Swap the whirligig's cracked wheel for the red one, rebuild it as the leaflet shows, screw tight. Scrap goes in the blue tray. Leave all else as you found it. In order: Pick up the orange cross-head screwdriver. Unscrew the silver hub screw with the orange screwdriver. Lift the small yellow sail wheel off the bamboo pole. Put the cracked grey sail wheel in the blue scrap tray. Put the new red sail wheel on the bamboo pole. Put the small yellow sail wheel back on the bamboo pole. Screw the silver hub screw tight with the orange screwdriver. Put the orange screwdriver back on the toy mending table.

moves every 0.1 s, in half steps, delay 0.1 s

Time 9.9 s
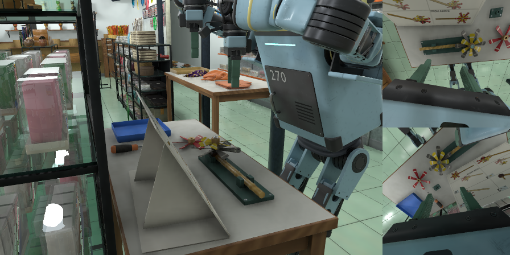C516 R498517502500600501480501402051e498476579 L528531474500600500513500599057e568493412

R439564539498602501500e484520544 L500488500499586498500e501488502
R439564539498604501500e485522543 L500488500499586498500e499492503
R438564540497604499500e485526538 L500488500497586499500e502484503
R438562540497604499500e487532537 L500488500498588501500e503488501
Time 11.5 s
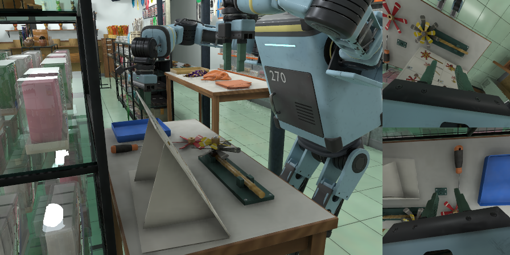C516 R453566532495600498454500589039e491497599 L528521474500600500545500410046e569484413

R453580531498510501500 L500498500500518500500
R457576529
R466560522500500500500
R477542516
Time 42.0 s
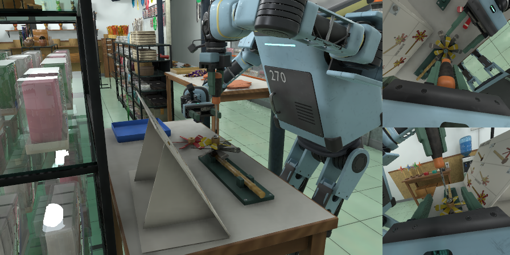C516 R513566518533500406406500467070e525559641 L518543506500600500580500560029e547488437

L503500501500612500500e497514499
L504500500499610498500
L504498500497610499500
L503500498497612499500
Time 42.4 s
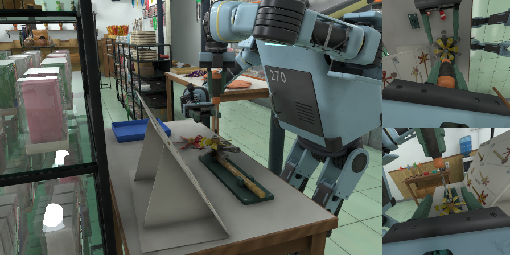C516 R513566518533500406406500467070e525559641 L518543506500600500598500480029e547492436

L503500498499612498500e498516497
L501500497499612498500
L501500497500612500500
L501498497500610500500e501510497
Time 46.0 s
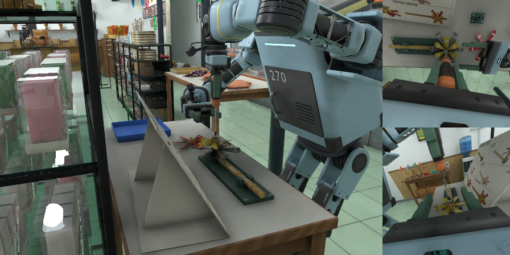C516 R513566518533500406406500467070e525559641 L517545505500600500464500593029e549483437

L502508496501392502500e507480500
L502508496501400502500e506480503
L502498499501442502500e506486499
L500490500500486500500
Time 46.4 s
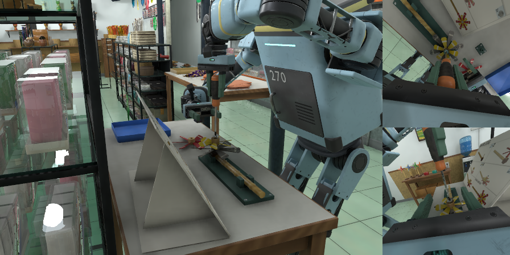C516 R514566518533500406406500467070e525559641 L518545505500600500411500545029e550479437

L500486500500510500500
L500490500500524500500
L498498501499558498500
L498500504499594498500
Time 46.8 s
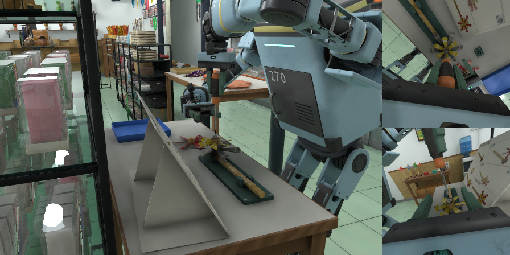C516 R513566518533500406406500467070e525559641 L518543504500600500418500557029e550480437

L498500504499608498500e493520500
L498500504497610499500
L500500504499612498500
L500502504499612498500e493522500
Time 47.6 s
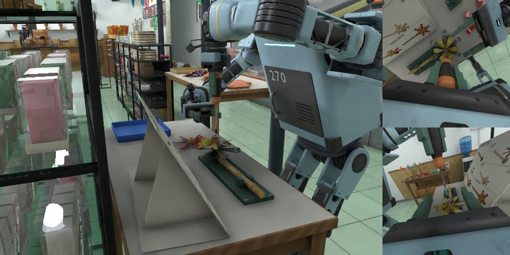C516 R513566518533500406406500467070e525559641 L517543506500600500565500576029e547489437

L504500502500612500500
L503500501499612498500e498516497
L504500500497610499500
L504500500497612499500
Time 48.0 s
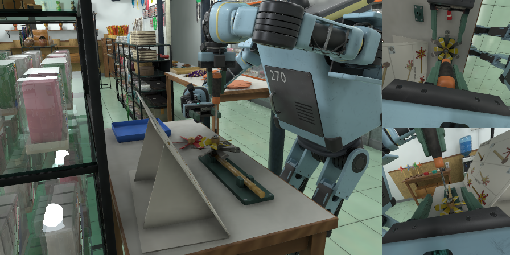C516 R513566518533500406406500467070e525559641 L518543506500600500600500501029e546493436

L503500498499612498500
L502500499499610498500e500512496
L503500498499610498500
L503500498499612498500
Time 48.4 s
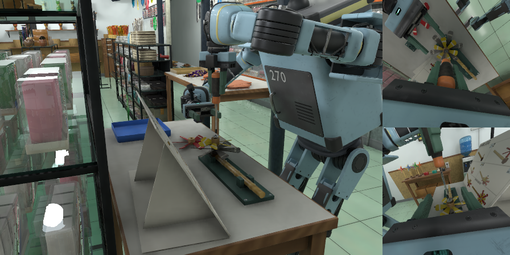C516 R513566518533500406406500467070e525559641 L519543506500600500566500425029e546497436

L501500497500612500500
L500500496498612501500e501508497
L500502496497612499500
L498504497499604498500
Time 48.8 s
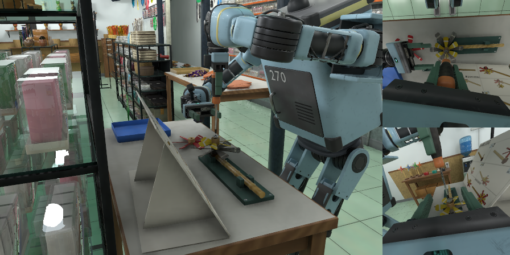C516 R513566518533500406406500467070e525559641 L519543505500600500487500401029e546500435

L499512498500564500500
L500516500500516500500
L501512502500470500500
L501506502500442500500e500492500
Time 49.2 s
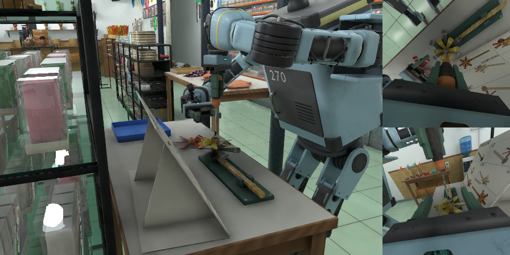C516 R513566518533500406406500467070e525559641 L519545505500600500454500411029e546502435

L501506502500456500500
L500506500
L500506500502496499500
hold
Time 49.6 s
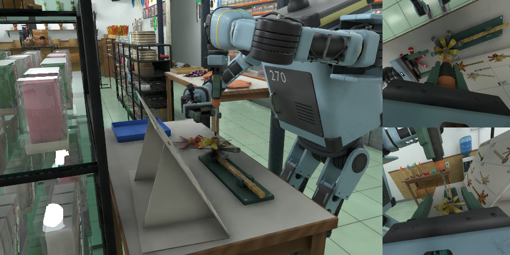C516 R513566518533500406406500467070e525559641 L519545505500600500477500403029e546501435

L500506500500492500500
L501506502500454500500
L499506503503412501500
L499506503503394501500e501490502
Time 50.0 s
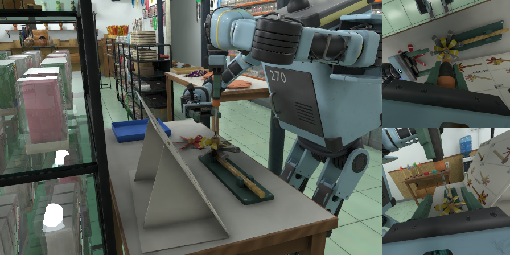C516 R513566518533500406406500467070e525559641 L519545505500600500501500400029e546500435

L499506505502392499500
L499506505502390499500
L499506503503390501500e499490503
L499506503503392501500
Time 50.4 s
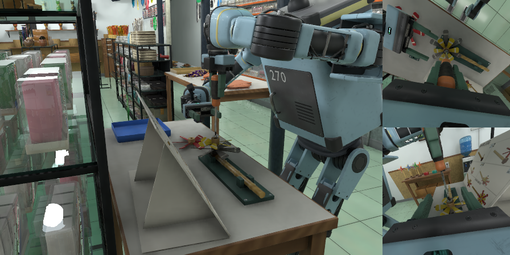C516 R513566518533500406406500467070e525559641 L519545506500600500574500433029e546497436

L497506502503390501500
L497506502502390499500e501488502
L497506502503390501500
L498508501503390501500
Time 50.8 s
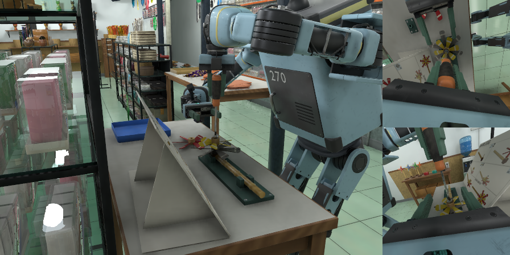C516 R513566518533500406406500467070e525559641 L518545506499600499600501508029e546494437

L497508499504390500500e505486497
L497508499504392500500
L497508499503392501500
L499508498503390501500
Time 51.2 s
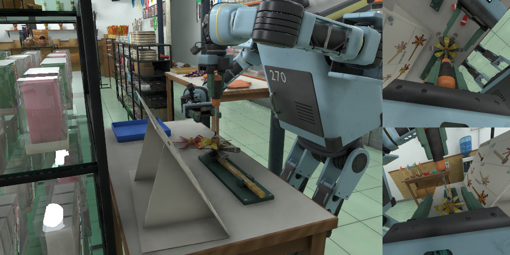C516 R513566518533500406406500467070e525559641 L517545506500600499562501578029e547491437

L498508497503390501500e506488494
L500508496504390502500e507484496
L501508497504390502500e505488497
L501508497503390501500e505486497
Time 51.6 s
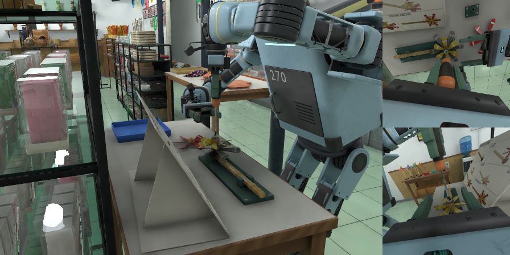C516 R513566518533500406406500467070e525559641 L517545505500600499484501599029e548488436

L501508497503390501500e504486500
L501508497503390501500e506484499
L502506496501400502500e506484499
L502498499501442502500
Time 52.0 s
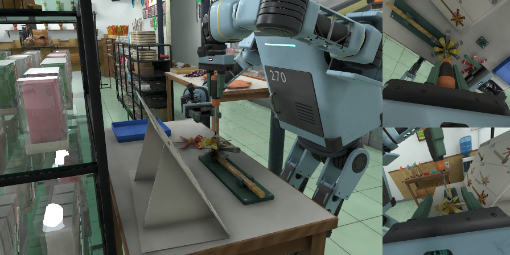C516 R513566518533500406406500467070e525559641 L517545505501600500417501556029e549484436

L500490500501488502500
L500486500500510500500
L500492500500524500500
L498498501500558500500
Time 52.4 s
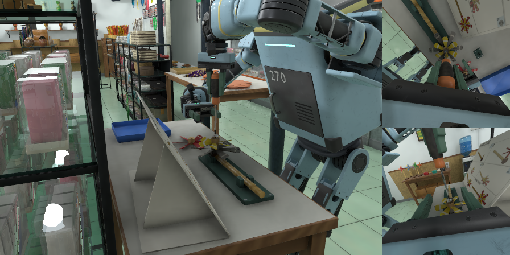C516 R513566518533500406406500467070e525559641 L518543505500600500413500549029e549483436

L497500502499594498500e496512500
L498500504499608498500
L499500505499610498500
L500500504497612499500
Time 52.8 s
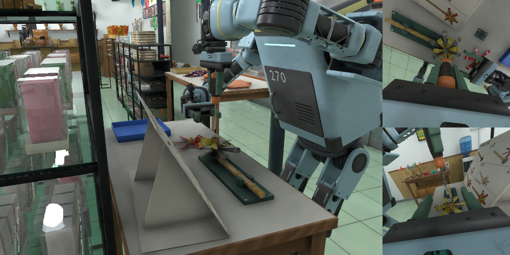C516 R513566518533500406406500467070e525559641 L517543505500600501465499594029e548487436

L500500504497612499500
L502500503499612498500e495514503
L502500503499610498500
L502498503497610499500
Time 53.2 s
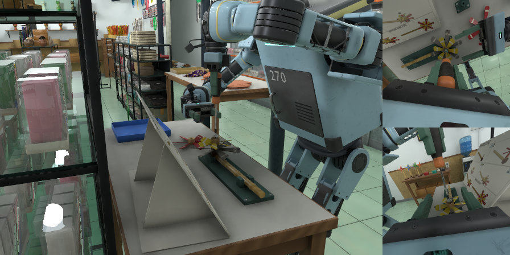C516 R513566518533500406406500467070e525559641 L517543506500600500548500588029e547491436

L502500503497612499500
L504500502499612498500e497514499
L504500500499612498500
L504500500499612498500
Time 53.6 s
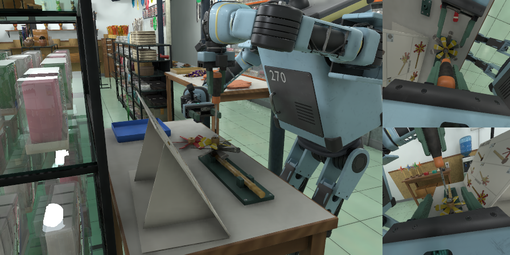C516 R513566518533500406406500467070e525559641 L518543506500600500598500522029e546495436

L504500500497610499500e499512498
L503500498497610499500
L502500499499612498500
L501500497499612498500
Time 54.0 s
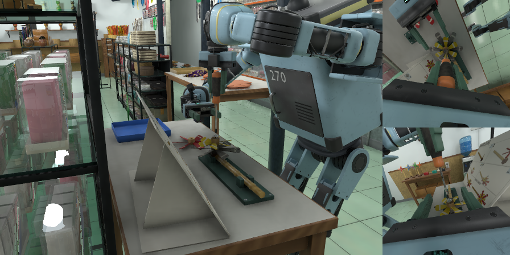C516 R513566518533500406406500467070e525559641 L519543506500600500581500441029e546498436

L501498497500610500500e501508497
L502500496499610498500
L502500496497612499500
L498502497498612501500
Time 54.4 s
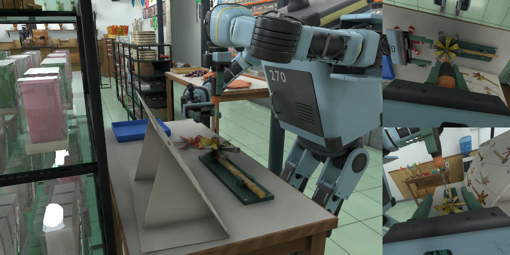C516 R513566518533500406406500467070e525559641 L519543505500600500509500400029e546501436

L498506497500604500500e501510497
L499512498499564498500
L500516500500516500500
L501512502500470500500
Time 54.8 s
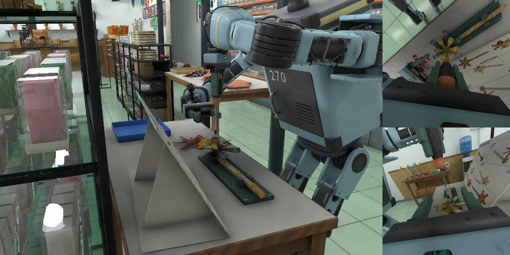C516 R513566518533500406406500467070e525559641 L519545505500600500451500413029e546503435

L501506502501442502500
L501506502500456500500
hold
hold
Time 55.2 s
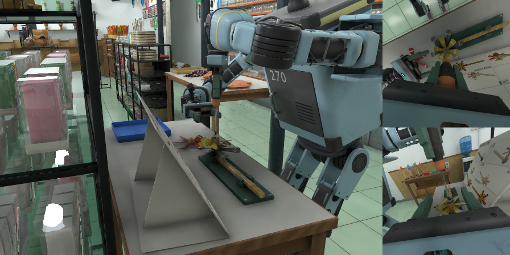C516 R513566518533500406406500467070e525559641 L519545505500600500477500403029e545503436

hold
L500506500503450501500
L499506503503402501500e502492499
L499506503503386501500
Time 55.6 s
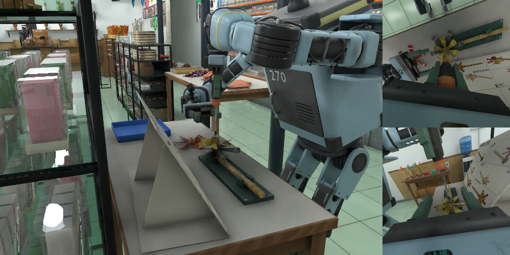C516 R513566518533500406406500467070e525559641 L519545505500600500502500400029e546502435

L499506505503386501500
L498506504502386499500e499490503
L498506504502386499500
L498506504503384501500
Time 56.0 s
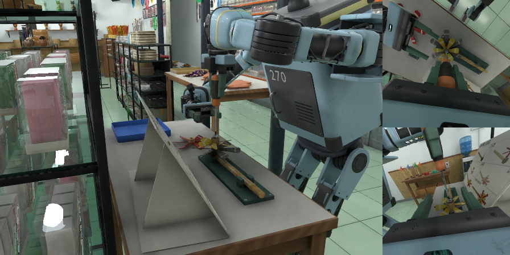C516 R513566518533500406406500467070e525559641 L518545506500600500577500436029e546499436

L497506502503384501500e500490500
L497506502503384501500
L497506499503384501500
L497506499503386501500e503490498
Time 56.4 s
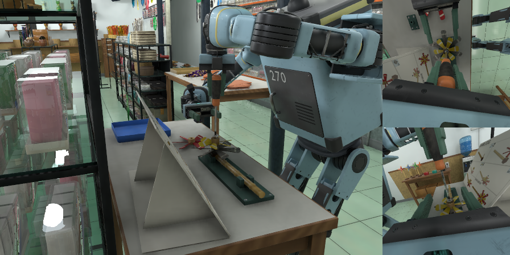C516 R513566518533500406406500467070e525559641 L518545506499600499598501518029e545497437

L496508498504384500500
L496508498503384501500e503488498
L497508499503386501500e503486498
L499508498503386501500e503488498
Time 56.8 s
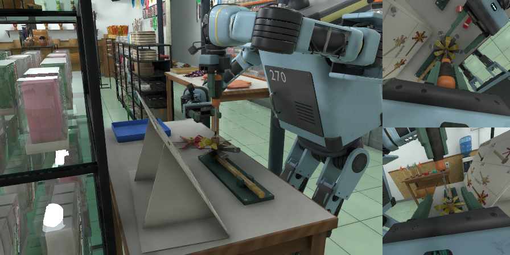C516 R514566518533500406406500467070e525559641 L517545506500600499550501587029e546493436

L498506497503394501500e504490495
L499496498503438501500
L500486500503486501500
L500478500501506502500
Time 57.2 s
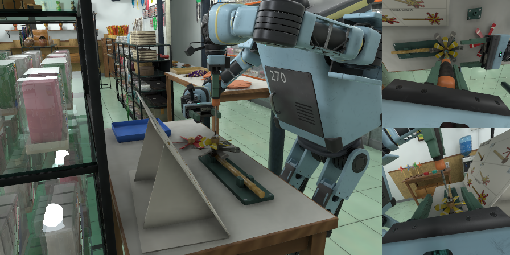C516 R513566518533500406406500467070e525559641 L517544505500600500494500600029e547491436

L500478500500506500500
hold
L500496500
hold
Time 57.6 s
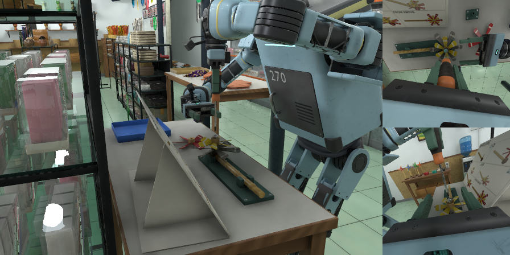C516 R513566518533500406406500467070e525559641 L517541505500600500498500600029e547490436

hold
R500500500500500500472 L507496480500488500500
R500500500501500502500 L515494457500474500500
R501496497507500517500 L522490437500464500500
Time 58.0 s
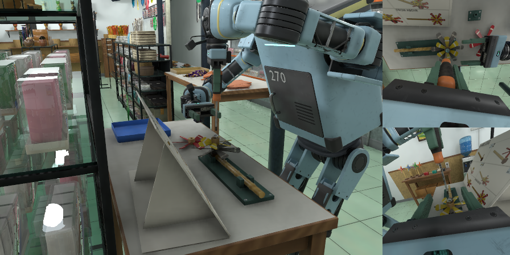C516 R513566519533501406406500467056e525559641 L519540501500600500488500599029e550489432

R501492497513498534500 L526488425500456500500
R501490497520494551500 L527486418500450500500e558488437
R502492496528490560500 L529486414500448500500e565488437
R503492494531484565500 L531484413500448500500e569494440
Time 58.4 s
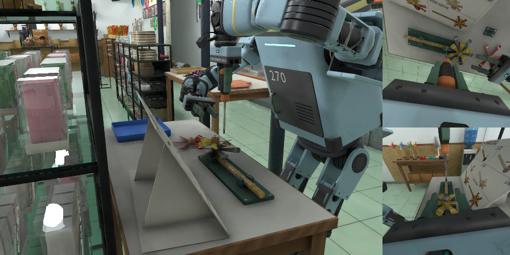C516 R514564518533526409413472460042e516547642 L525537483500600500453500588029e563488418

R503496494531478567500 L530486411500448500500e573498442
R502498492531474567500e444440458 L530486411500448500500
R503502489534468564500 L530486416500448500500
R504502486535464561500 L527484422500452500500
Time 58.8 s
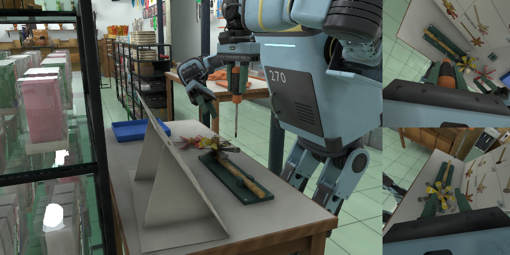C516 R514564516527562426445447435042e503534633 L532534464499600500422499563029e580488406

R504508486537460557500 L525490431500458500500
R505510485539456552500 L518492446500468500500
R508512482538452547500 L512494461499478498500
R509516479541448543500 L507496480499488498500
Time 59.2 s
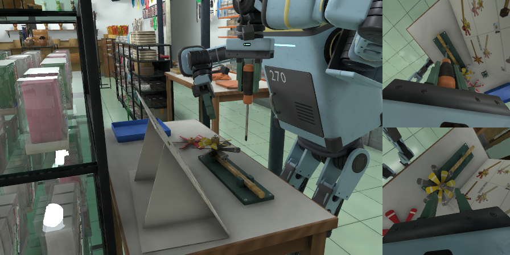C516 R515566513516588456492456410042e493525612 L536532452500600500409500541029e590489401

R508518477542446538500 L501498495
R508518477540450530500
R509518479539456524500
R509514483531464517500
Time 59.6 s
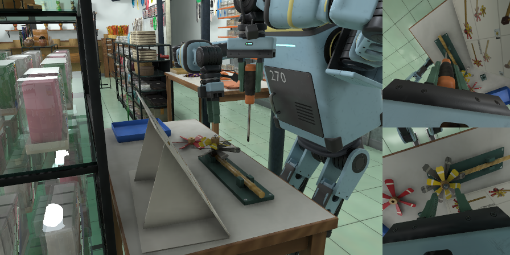C516 R517570508504599490535489407042e491517587 L536532451501600500408500539029e591489400

R506510487520474511500
R503504494512486505500
hold
hold
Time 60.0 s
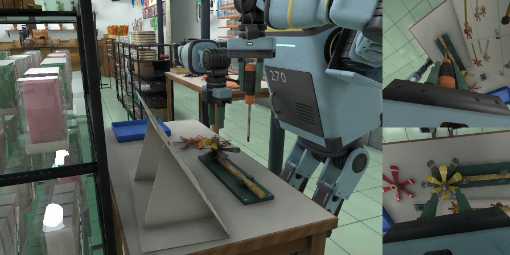C516 R518571506500600501547501412042e492515578 L536532451500600500408500539029e591489400

hold
R498518501
R497536502
R497544502e501518506
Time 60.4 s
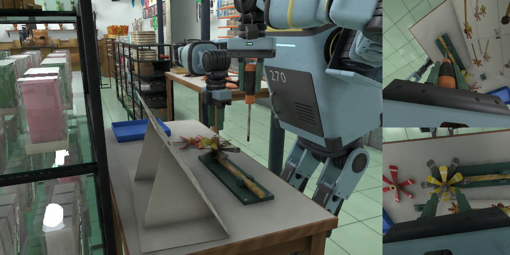C516 R517575506500600501547501412042e492517579 L536532451500600500408500539029e591489400

R497544502e501516506
R497538502
R497532502
R498516501
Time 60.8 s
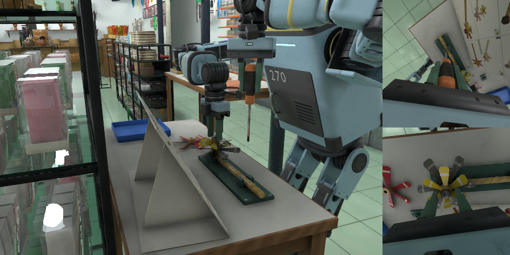C516 R516583507500600501547500412042e492520579 L536532451501600500408500539029e591489400

hold
hold
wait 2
R500500500498500501460
R500500500498500501460
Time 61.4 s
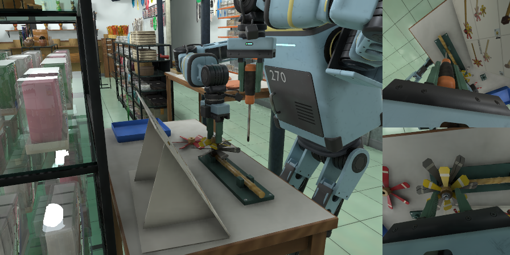C516 R516584507500600500547500412039e492521579 L536532451500600500408500539029e591489400

R500500500500500500468
hold
R500494500
R500484500
